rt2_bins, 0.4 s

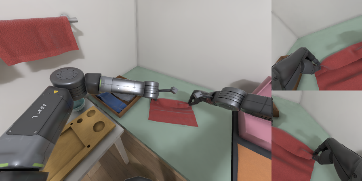R 595 -229 820, 11 15 -98, 99 5 11, 0, tips 16 40 125, 20 51 126, 7 45 63, -10 43 56, -22 42 51. L 598 -15 826, 12 -14 -98, -99 -5 -12, 0, tips 15 -37 126, 19 -51 126, 7 -45 63, -10 -43 56, -22 -41 51. Base. Head 12 32. Camera 172 16 1262, 73 17 -66, 20 -98 -4

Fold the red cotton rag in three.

0 112 127 129 129 132 127 255 128 128 128 128 128 128 128 128 128 128 128 128 128 128 128 114 128 129 130 130 128 255 128 128 128 128 128 128 128 128 128 128 128 128 128 128 128 128 128 128 128 128
